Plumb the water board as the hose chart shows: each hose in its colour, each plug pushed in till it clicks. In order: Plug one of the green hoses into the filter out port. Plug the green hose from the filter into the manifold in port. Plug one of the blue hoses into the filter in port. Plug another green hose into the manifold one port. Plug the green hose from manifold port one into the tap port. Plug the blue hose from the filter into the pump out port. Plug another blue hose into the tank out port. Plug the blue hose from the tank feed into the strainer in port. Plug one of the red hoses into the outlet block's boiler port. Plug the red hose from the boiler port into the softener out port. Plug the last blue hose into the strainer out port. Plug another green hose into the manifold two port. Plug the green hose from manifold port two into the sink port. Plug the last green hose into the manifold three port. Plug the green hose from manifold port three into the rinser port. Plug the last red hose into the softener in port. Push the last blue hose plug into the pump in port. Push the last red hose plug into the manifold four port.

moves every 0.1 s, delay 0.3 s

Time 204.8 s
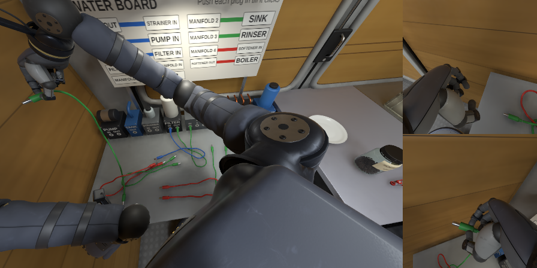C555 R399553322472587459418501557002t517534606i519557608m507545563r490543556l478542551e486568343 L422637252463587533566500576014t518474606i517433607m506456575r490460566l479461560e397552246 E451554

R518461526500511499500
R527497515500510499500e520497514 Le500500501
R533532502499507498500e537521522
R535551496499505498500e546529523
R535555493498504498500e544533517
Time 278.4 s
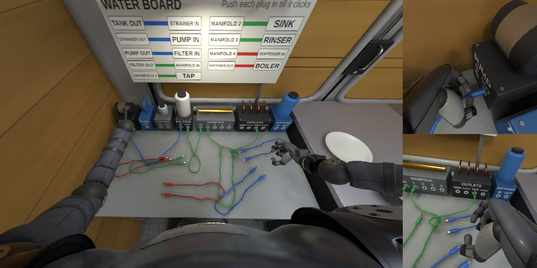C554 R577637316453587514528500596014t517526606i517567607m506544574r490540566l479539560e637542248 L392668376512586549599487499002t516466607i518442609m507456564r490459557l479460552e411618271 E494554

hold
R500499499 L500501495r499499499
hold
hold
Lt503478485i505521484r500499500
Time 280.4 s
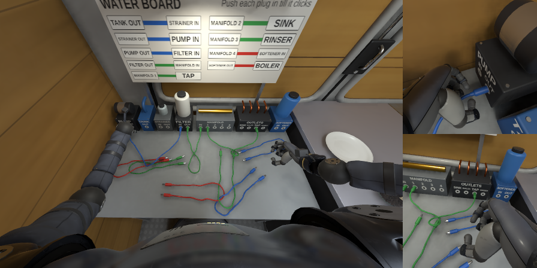C555 R577637316453587514528500596014t517526606i517567607m506544574r490540566l479539560e637542247 L392668372512586550599487498011t518472606i517434608m507457575r490460565l479461559e410619267 E494554

L518477468500512500500t500502500i500498500
L530486465500518501500
L540494464500522501500
L545500465500524501500
L546502465500525501500e484494465
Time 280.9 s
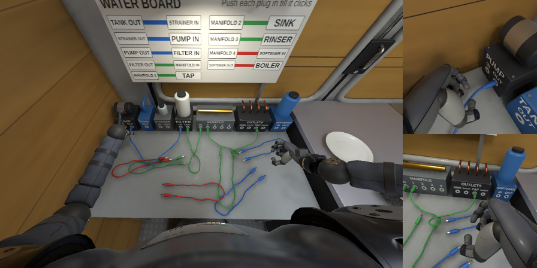C555 R577637316453587514528500596014t517526606i517567607m506544574r490540566l479539560e637541247 L397657360518586548598487486013t518473606i517433608m507457575r490460566l479461559e403620255 E494554

L547502465501526501500e483491468
L547502465501526501500e485490472
L547503465501525500500e486490477
L547503465501525500500
L547502466500525500500
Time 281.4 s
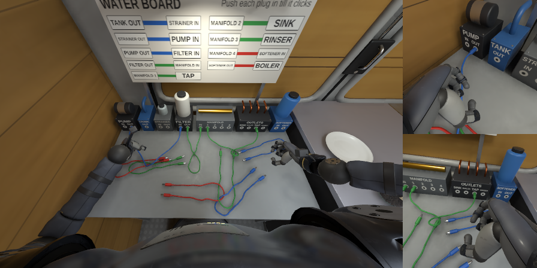C555 R577637316453587514528500596014t517526606i517567607m506544574r490540566l479539560e637542247 L422657340535586536582491443014t518474606i517433608m507457575r490460566l479461559e395619235 E494554

L546502466501525501500
L546502466501525500500
L547502466501525500500
L547502465501525500500
L547502466501525500500e496496505
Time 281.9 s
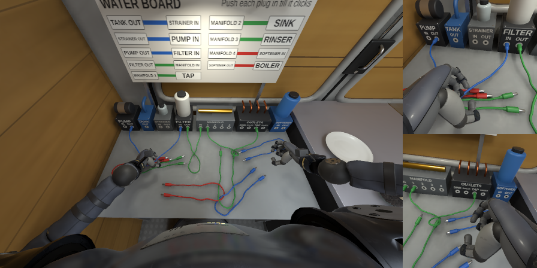C555 R577637316453587514528500596014t517526606i517567607m506544574r490540566l479539560e637541247 L451658318547587516542493410014t518474606i517432608m507457575r490460566l479461559e388614224 E494554

L547502466502525500500e498499509
L547502466502525499500e502503511
L547501466501525499500e506507513
L547501467501525500500e510509516
L548502467501525500500
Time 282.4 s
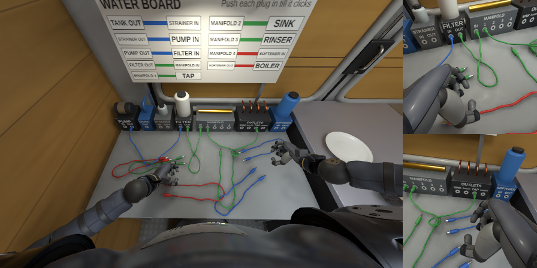C555 R577637316453587514528500596014t517526606i517567607m506544574r490540566l479539560e637541247 L478660297549587495496496400014t518474606i517432608m507457575r490460566l479461559e388614226 E494554

L547502467501524499500
L542501470501522499500
L537501474500520499500
L533501477500517499500
L526501482501514499500
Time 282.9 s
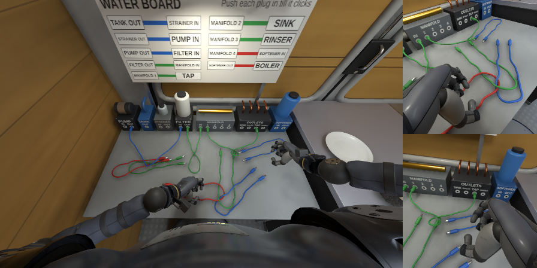C555 R577637316453587514528500596014t517526606i517567607m506544574r490540566l479539560e637542247 L503660278543587476452499412014t518474606i517432608m507457575r490460566l479461559e396620236 E494554

L514500490
L504499497500502500500
hold
hold
L506510496499498500500t500495500i500505500
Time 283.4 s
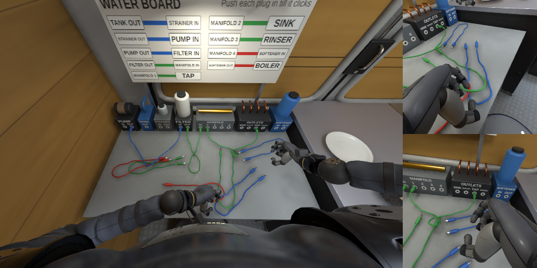C555 R577637316453587514528500596014t517526606i517567607m506544574r490540566l479539560e637542247 L514661270538587468435500424014t518474606i517433608m507457575r490460566l479461559e402623242 E494554

L512519491500496500500t500496499i500503499m500500499
L514524489500495500500t500498500i500502500
L512525490500495500500t500498499i501503499
L508523494t501493497i502509496m500500497r500500497l500500498
L503520497t500501500i500501500m499500500r500500501l500501500
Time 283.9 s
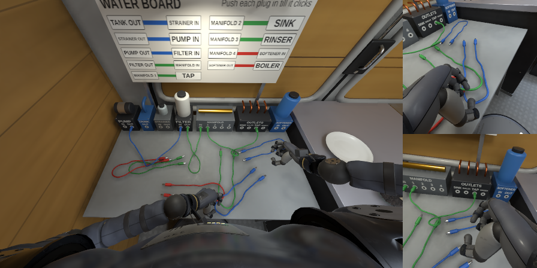C555 R577637316453587514528500596014t517526606i517567607m506544574r490540566l479539560e637542246 L517666267539587469438500421009t518470606i518436607m507457574r490460566l479461559e406625238 E494554

L501517499t500496499i500504499m500500499r500500499l500500499
L500514500t500503502i499496502m500500502r500500502l500500501
L499508500i499496502
hold
L499505500t499496500i500503501
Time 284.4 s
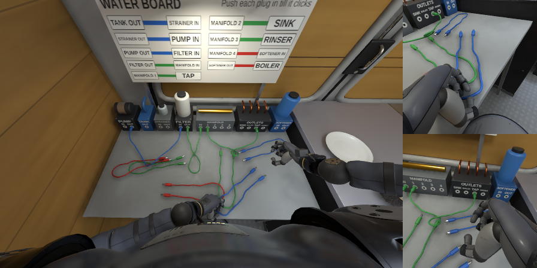C555 R577637316453587514528500596014t517526606i517567607m506544574r490540566l479539560e637542247 L520678265540587471441500419002t518466605i518441606m506457573r490460565l478461558e411628232 E494554

hold
Lt500496500i501505500l501500500
Lt501498501i501505500
Lt500498501i500505500
Lt500498500i500505500
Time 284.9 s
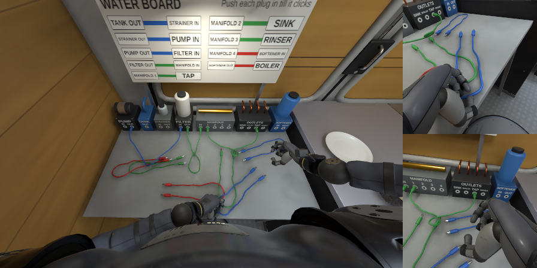C555 R577637316453587514528500596014t517526606i517567607m506544574r490540566l479539560e637542247 L520678266541587472441501419001t517465606i518441608m506457574r490460566l478461559e411628232 E494554

Lt500498500i501505500
Lt500497500i501505499
Lt500496499i501505498
Lt500494499i501505498
Lt500496497i500504497
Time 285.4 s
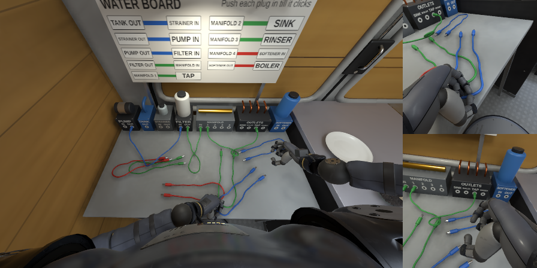C555 R577637316453587514528500596014t517526606i517567607m506544574r490540566l479539560e637542247 L520678266541587472441502419000t518463607i519447609m506457574r490460566l479461559e411628232 E494554

Lt501490494i502510493m500499498r500500498l500500498
Lt502484489i503516488m500500497r500500497
Lt502482489i504517488m500500497r500500497l501500497
Lm500500497r500500497
L498497500m500500497r500500497l501499498e497499506
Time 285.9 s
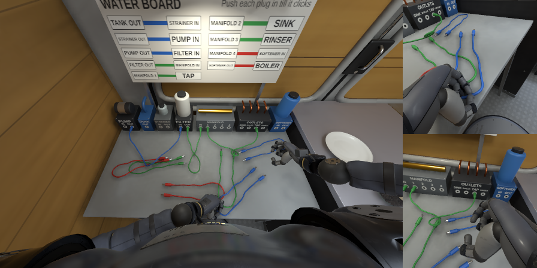C555 R577637316453587514528500596014t517526606i517567607m506544574r490540566l479539560e637542247 L520678266541587472441502419000t518462607i519447609m506457573r490460565l479461558e411628232 E494554

L498485502498501500500m500500497l500500498e495498511
L499472505499502500500m500500497r500500497l500500498e495497514
L500463507499503500500m500500497l500500498
L500460507498503500500m500500497r500499497l500499498
L500457507497503500500m500500497l500499498
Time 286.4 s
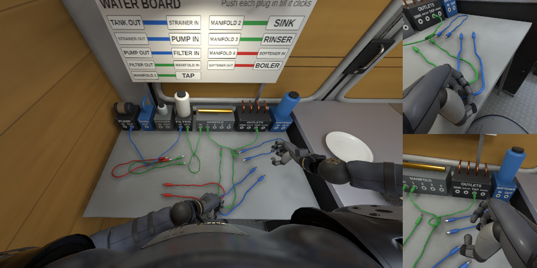C555 R577637316453587514528500596014t517526606i517567607m506544574r490540566l479539560e637541247 L520673266540587471440501420000t518462608i519448609m506457568r490460561l479460555e410628234 E494554

L500454508495503499500m500499498r500499498
L500451509493502499500r500499499l500499499
L500448509490501499500m500499499r500499499l500499499
L500445509487500499500r500499499
L500444510485499499500r499499499e516492540
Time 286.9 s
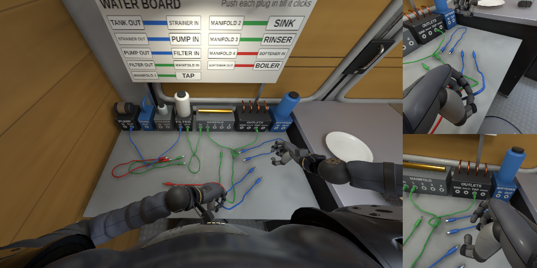C555 R577637316453587514528500596014t517526606i517567607m506544574r490540566l479539560e637541247 L520647271539584462436495423000t518462608i519448609m506456563r490459557l478459552e410626248 E494554

L500443510484499499500r499499499
L500442510484498499500
L500442510484497499500
L500444509484497499500r500499500e520482539
L500445509485497499500e505467546
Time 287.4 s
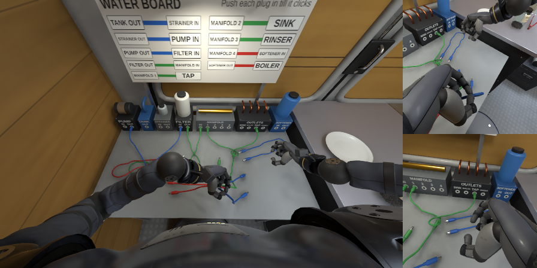C555 R577637316453587514528500596014t517526606i517567607m506544574r490540566l479539560e637542247 L520615275542570442438476426000t518462608i519448609m506455563r490458556l478458551e419622268 E494554

L499452508487497499500e497463543
L499463506490498499500e498472529
L499476503493498499500e499482516
L500489501e499491507
L500498500499500500500
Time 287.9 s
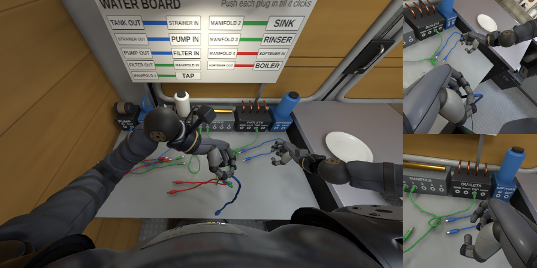C555 R577637316453587514528500596014t517526606i517567607m506544574r490540566l479539560e637541247 L520589279546554430441459430000t517462608i519448609m506455563r490457556l478458551e423609287 E494554

hold
hold
hold
hold
hold
